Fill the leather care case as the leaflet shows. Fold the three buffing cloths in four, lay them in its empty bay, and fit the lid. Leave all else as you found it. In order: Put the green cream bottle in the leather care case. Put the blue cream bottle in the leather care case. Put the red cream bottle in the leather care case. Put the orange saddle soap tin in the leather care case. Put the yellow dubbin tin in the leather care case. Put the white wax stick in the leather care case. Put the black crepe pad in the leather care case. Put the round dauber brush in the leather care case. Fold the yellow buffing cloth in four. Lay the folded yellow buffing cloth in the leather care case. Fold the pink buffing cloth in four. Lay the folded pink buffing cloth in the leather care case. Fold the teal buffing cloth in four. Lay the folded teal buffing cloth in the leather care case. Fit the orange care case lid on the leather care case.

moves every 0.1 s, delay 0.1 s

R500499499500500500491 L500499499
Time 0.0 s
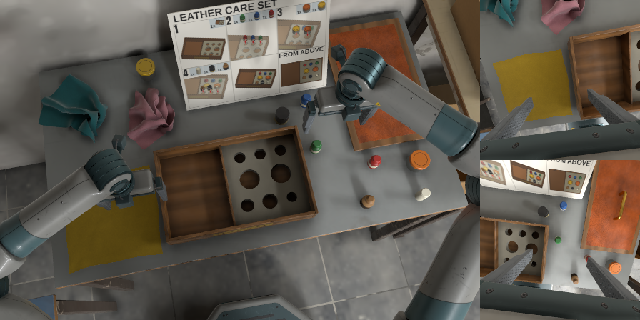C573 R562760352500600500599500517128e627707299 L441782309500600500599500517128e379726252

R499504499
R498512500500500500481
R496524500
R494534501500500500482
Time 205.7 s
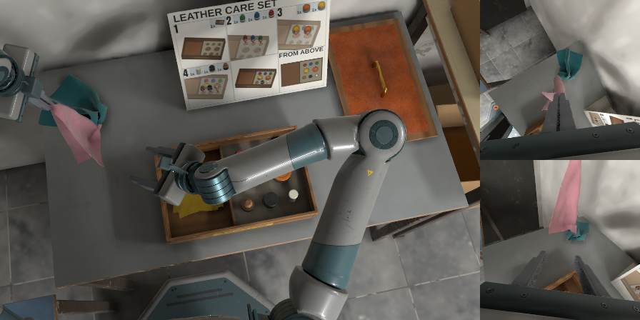C573 R446764327431565533543500590068e573717329 L401724348497598518512483598002e355681269

R495493497500500499500 L494500497500478496500
R495493498499500499500 L494499497501478496500
R496494498 L494499497501479497500
R496494498 L495499497501481497500
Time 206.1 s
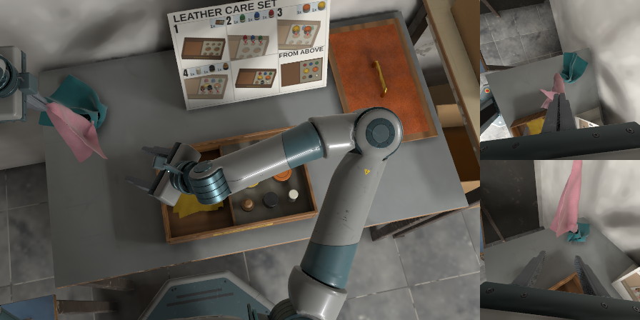C573 R444762326432566532543500590068e570715329 L399725347497598517486483597002e355680267

R497495498500500499500 L496500498500485497500
R497496499 L497500498500488498500
hold
hold
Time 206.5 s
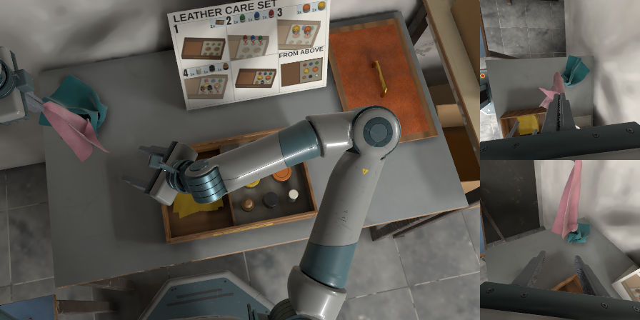C573 R443761326433567532543500590068e569713329 L397725347497599517470483594002e354679266

hold
hold
hold
hold
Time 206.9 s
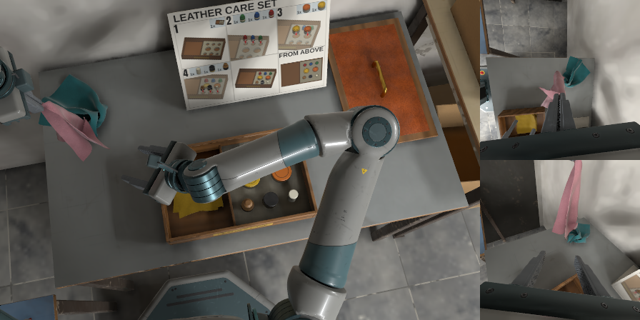C573 R442761326433567532543500590068e568713329 L397725347497599517467483593002e354679266

hold
hold
hold
hold
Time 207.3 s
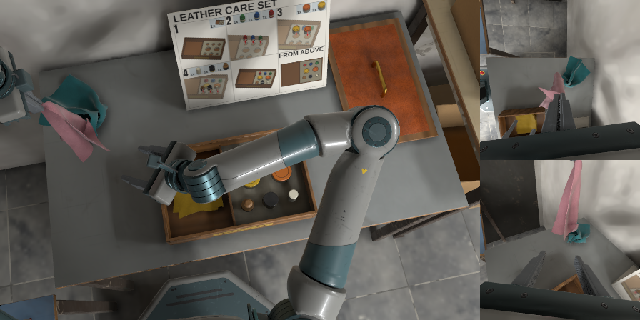C573 R442761326433567532543500590068e568713329 L397725347497599517467483593002e354679266

hold
hold
hold
hold
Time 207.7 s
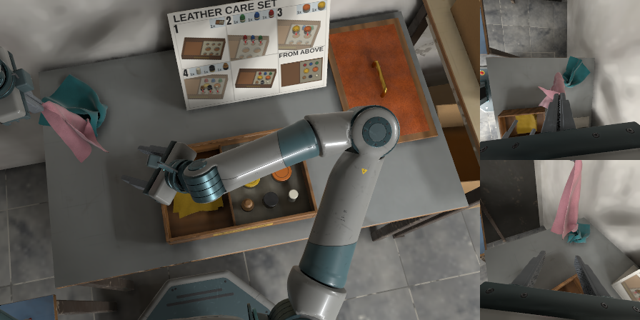C573 R442761326433567532543500590068e568713329 L397725347497599517467483593002e354679266

hold
hold
hold
hold
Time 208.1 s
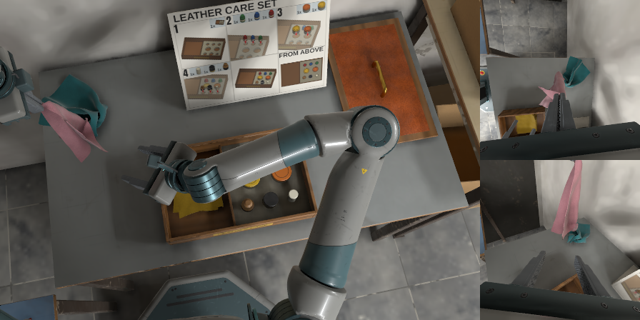C573 R442761326433567532543500590068e568713329 L397725347497599517467483593002e354679266

hold
hold
hold
hold
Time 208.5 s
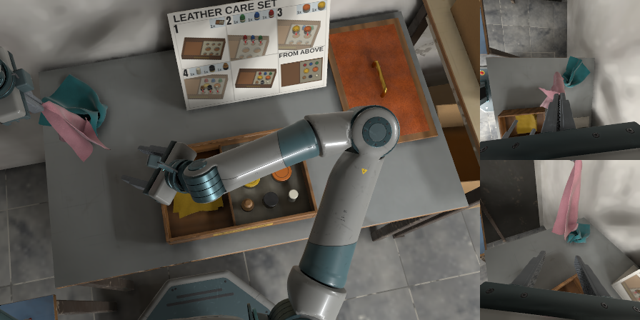C573 R442761326433567532543500590068e568713329 L397725347497599517467483593002e354679266

hold
hold
hold
hold
hold
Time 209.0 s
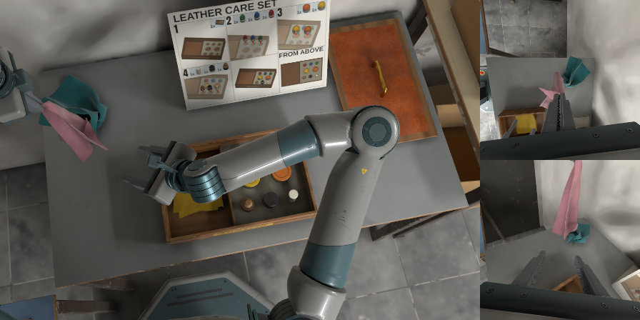C573 R442761326433567532543500590068e568713329 L397725347497599517467483593002e354679266

hold
hold
hold
hold
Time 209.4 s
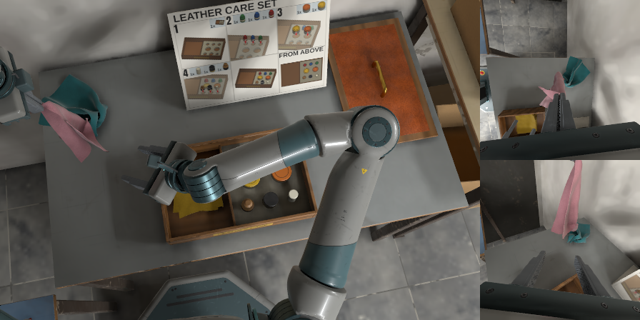C573 R442761326433567532543500590068e568713329 L397725347497599517467483593002e354679266

R496501502500499500500
R490502505500499500492
R482505510500499500500
R475506515500499500493
R471508517500498500500
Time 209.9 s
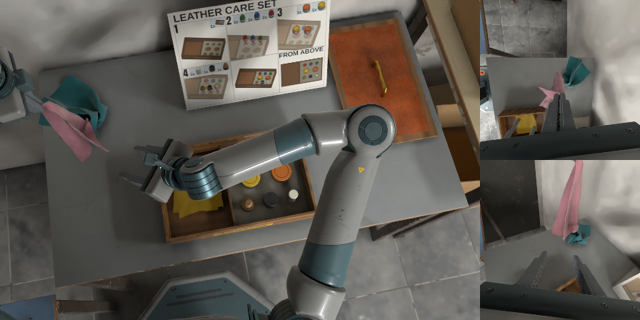C573 R439762328433567531542500591060e566714330 L397725347497599517467483593002e354679266

R470508518500498500496e475508510
R471511516500498501500e475509509
R473513515e476511509
R476515512
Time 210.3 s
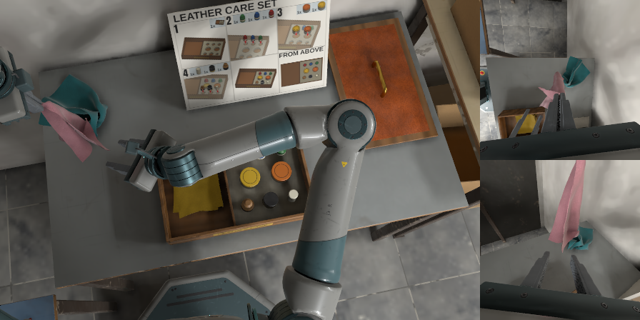C573 R429765334432567530540500592049e557717333 L397725347497599517467483593002e354679266

R479516510501500500497
R483514507
R487511505
hold
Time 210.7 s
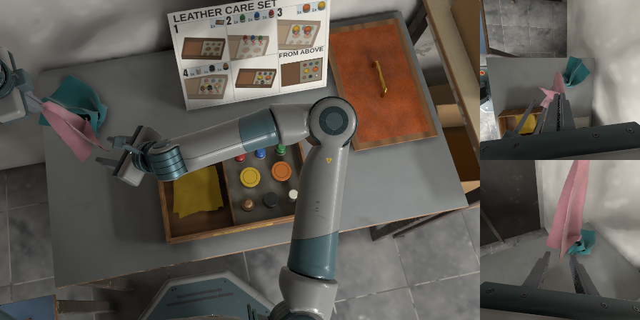C573 R421771338432567530540500592046e549721336 L397725347497599517467483593002e354679266

hold
hold
hold
R501499499500500500486
hold
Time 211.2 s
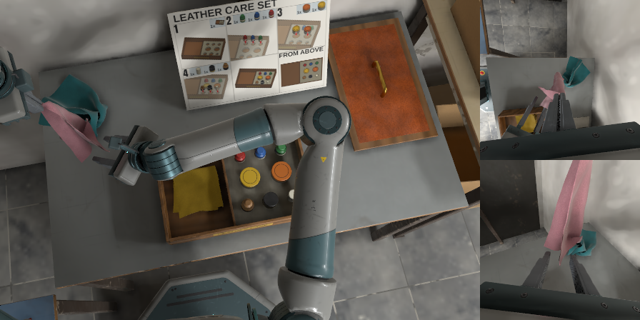C573 R420772339432567530540500592046e548722337 L397725347497599517467483593002e354679266

hold
hold
R500499499500500501486
hold
